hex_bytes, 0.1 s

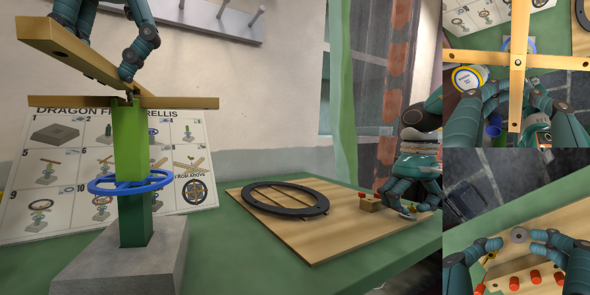R 471 204 392, 0 100 1, -100 0 -2, 37, tips 0 -28 130, 12 27 130, -12 27 131. L -135 -74 210, -3 100 -3, 100 3 7, 16, tips 0 17 144, 12 -16 146, -12 -16 146. Base. Head -40 6. Camera 229, 0 10 99, 100 0 0

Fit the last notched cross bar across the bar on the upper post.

800800800800800800B348008008008008008008008008007FF8028388017F6800FCE800800800800800800800800800800800800800800
